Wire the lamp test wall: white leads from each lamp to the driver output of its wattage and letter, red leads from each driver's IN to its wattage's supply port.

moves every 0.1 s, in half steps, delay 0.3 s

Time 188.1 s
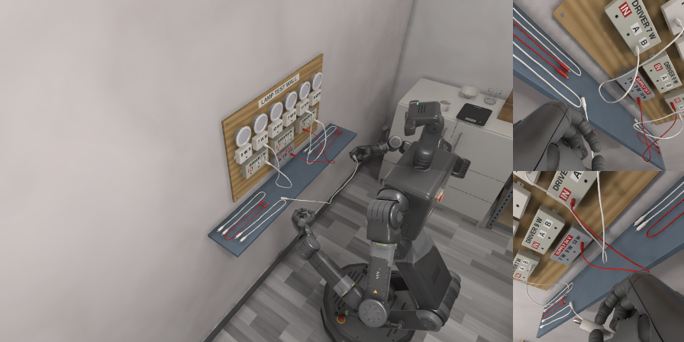C543 R606786576432506427432532566000t518534607i519555609m506543572r490541564l478540558e723789559 L541786497558506581578468447000t517463606i519443608m506457574r490460566l478461559e585795390

B500445501
B500450501
B499455501
B499460500
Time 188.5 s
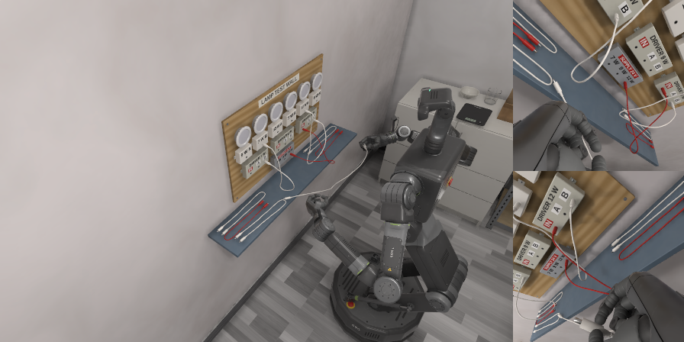C543 R622786596432506427432532566000t518534607i519555609m506543572r490541564l478540558e740789579 L557786517558506581578468447000t517463606i519443608m506457574r490460566l478461559e602795410

B500467500
B500473500
B500479501
B500485500
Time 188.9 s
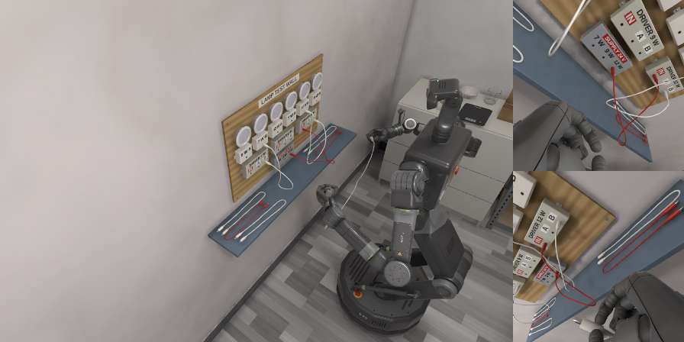C543 R634786611432506427432532566001t518533607i518555609m506543572r490541564l478540558e752789594 L570786532558506581578468447000t517463606i519443608m506457574r490460566l478461559e614795424

B500492500
hold
hold
hold
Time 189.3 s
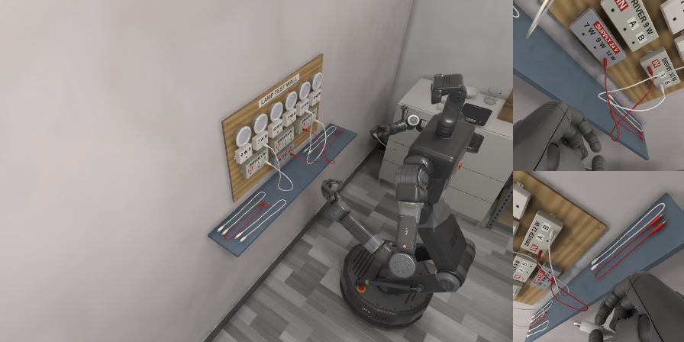C543 R640786618432506427432532566001t518533607i518555609m506543572r490541564l478540558e758789602 L576786539558506581578468447000t517463606i519443608m506457574r490460566l478461559e620795431

hold
hold
hold
hold
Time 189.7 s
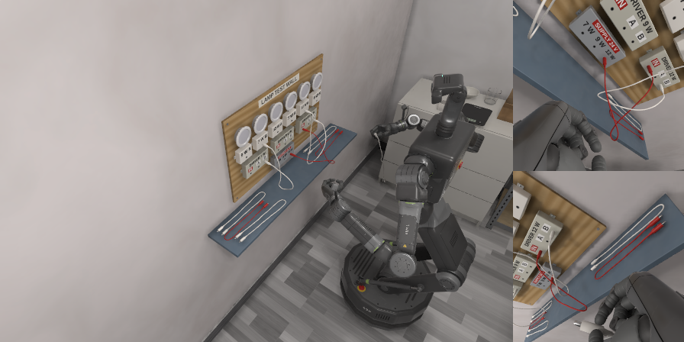C543 R640786618432506427432532566001t518533607i518555609m506543572r490541564l478540558e758789602 L576786539558506581578468447000t517463606i519443608m506457574r490460566l478461559e621795432

hold
hold
hold
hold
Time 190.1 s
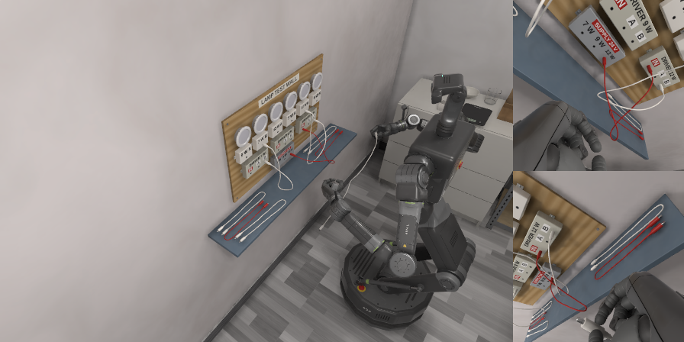C543 R640786618432506427432532566001t518533607i518555609m506543572r490541564l478540558e758789602 L576786539558506581578468447000t517463606i519443608m506457574r490460566l478461559e621795432

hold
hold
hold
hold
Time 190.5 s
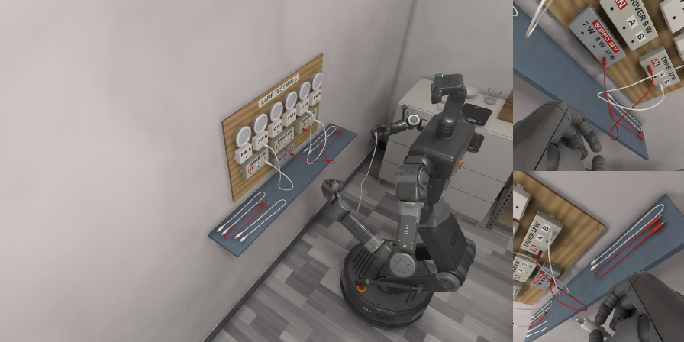C543 R640786618432506427432532566001t518533607i518555609m506543572r490541564l478540558e758789602 L576786539558506581578468447000t517463606i519443608m506457574r490460566l478461559e621795432

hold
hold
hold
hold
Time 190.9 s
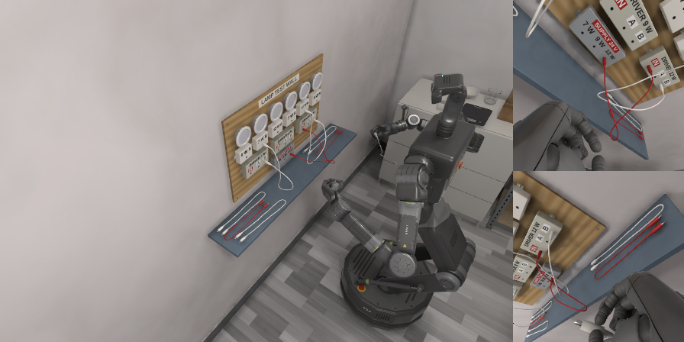C543 R640786618432506427432532566001t518533607i518555609m506543572r490541564l478540558e758789602 L576786539558506581578468447000t517463606i519443608m506457574r490460566l478461559e621795432

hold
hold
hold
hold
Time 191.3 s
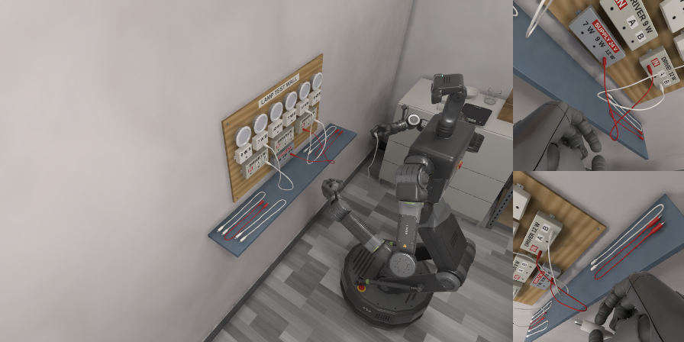C543 R640786618432506427432532566001t518533607i518555609m506543572r490541564l478540558e758789602 L576786539558506581578468447000t517463606i519443608m506457574r490460566l478461559e621795432

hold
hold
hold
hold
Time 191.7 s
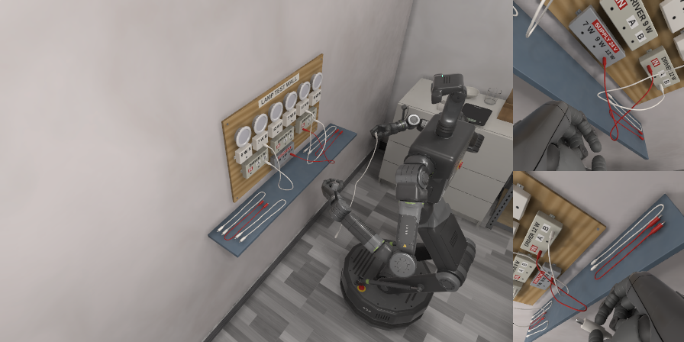C543 R640786618432506427432532566001t518533607i518555609m506543572r490541564l478540558e758789602 L576786539558506581578468447000t517463606i519443608m506457574r490460566l478461559e621795432

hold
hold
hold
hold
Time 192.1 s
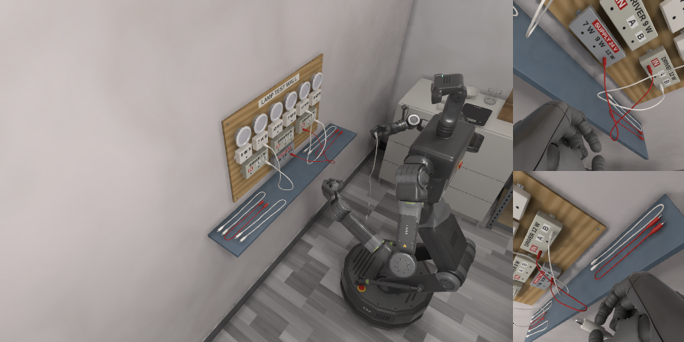C543 R640786618432506427432532566001t518533607i518555609m506543572r490541564l478540558e758789602 L576786539558506581578468447000t517463606i519443608m506457574r490460566l478461559e621795432

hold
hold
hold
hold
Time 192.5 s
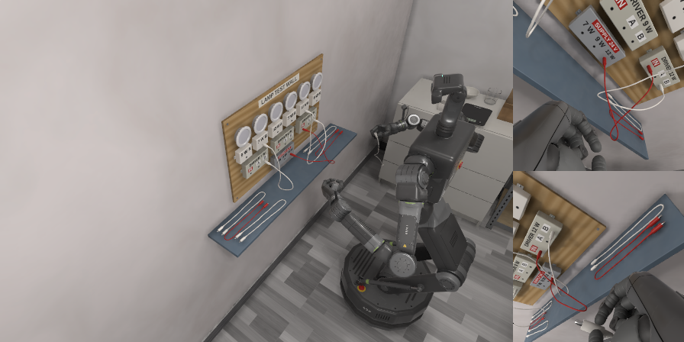C543 R640786618432506427432532566001t518533607i518555609m506543572r490541564l478540558e758789602 L576786539558506581578468447000t517463606i519443608m506457574r490460566l478461559e621795432

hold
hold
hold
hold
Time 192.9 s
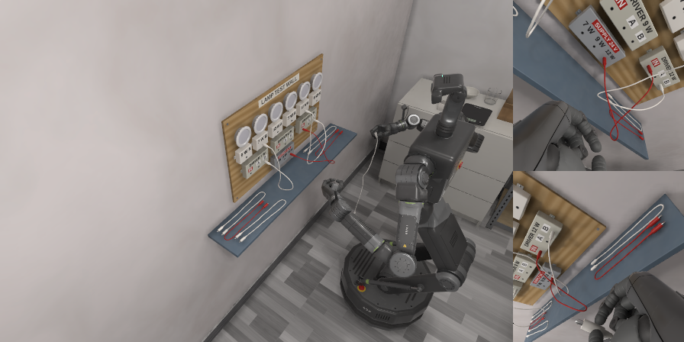C543 R640786618432506427432532566001t518533607i518555609m506543572r490541564l478540558e758789602 L576786539558506581578468447000t517463606i519443608m506457574r490460566l478461559e621795432

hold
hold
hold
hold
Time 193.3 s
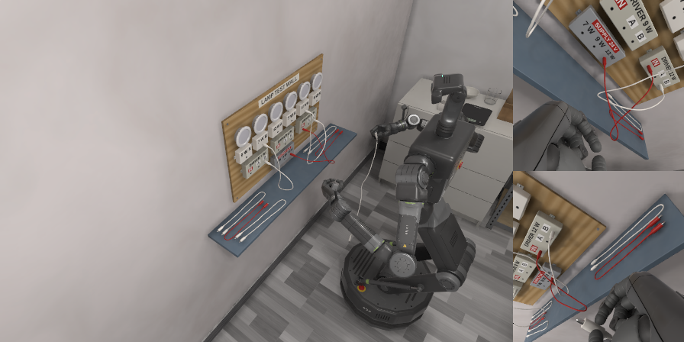C543 R640786618432506427432532566001t518533607i518555609m506543572r490541564l478540558e758789602 L576786539558506581578468447000t517463606i519443608m506457574r490460566l478461559e621795432

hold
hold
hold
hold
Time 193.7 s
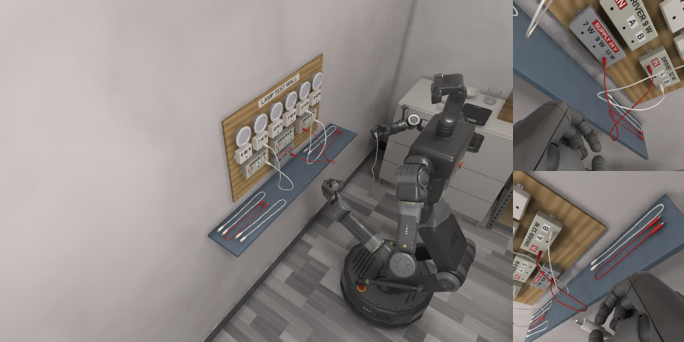C543 R640786618432506427432532566001t518533607i518555609m506543572r490541564l478540558e758789602 L576786539558506581578468447000t517463606i519443608m506457574r490460566l478461559e621795432

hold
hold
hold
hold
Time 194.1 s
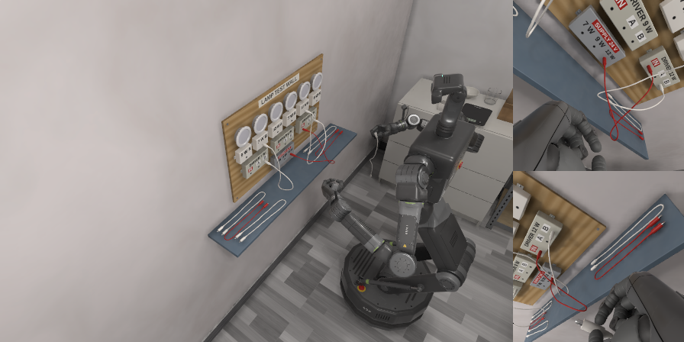C543 R640786618432506427432532566001t518533607i518555609m506543572r490541564l478540558e758789602 L576786539558506581578468447000t517463606i519443608m506457574r490460566l478461559e621795432

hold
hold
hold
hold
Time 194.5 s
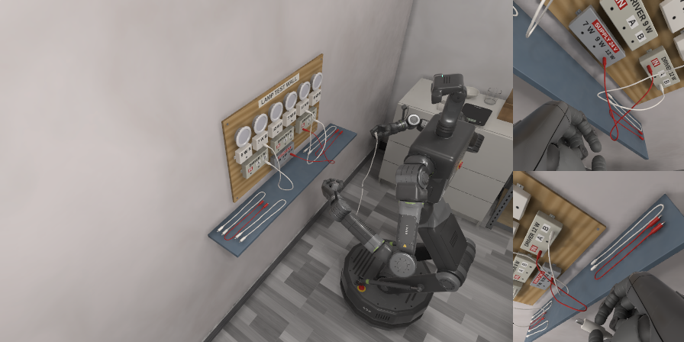C543 R640786618432506427432532566001t518533607i518555609m506543572r490541564l478540558e758789602 L576786539558506581578468447000t517463606i519443608m506457574r490460566l478461559e621795432

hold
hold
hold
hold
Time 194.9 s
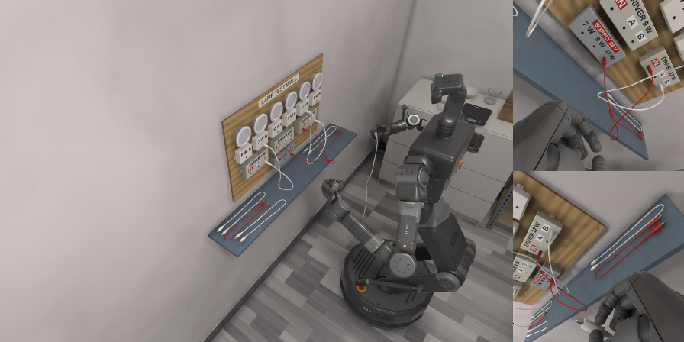C543 R640786618432506427432532566001t518533607i518555609m506543572r490541564l478540558e758789602 L576786539558506581578468447000t517463606i519443608m506457574r490460566l478461559e621795432

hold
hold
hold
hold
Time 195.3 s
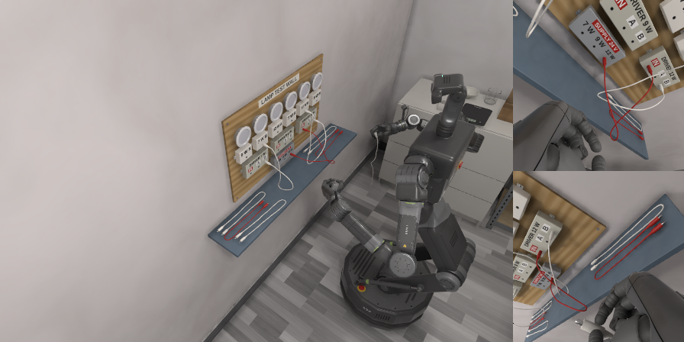C543 R640786618432506427432532566001t518533607i518555609m506543572r490541564l478540558e758789602 L576786539558506581578468447000t517463606i519443608m506457574r490460566l478461559e621795432

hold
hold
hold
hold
